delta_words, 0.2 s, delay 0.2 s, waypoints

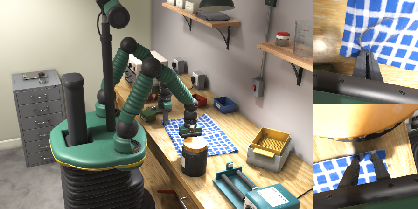R 175 1026 1614, 1 100 -7, -97 0 -23, 30. L 56 1039 1972, 0 100 0, 23 0 -97, 5. Base. Camera 1964, 0 42 91, 100 0 0

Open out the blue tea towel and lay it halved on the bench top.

R left 17 up 5 near 3 tipaway 0 open 17 L left 5 down 12 away 1 tipleft 1 open 12 B500500500
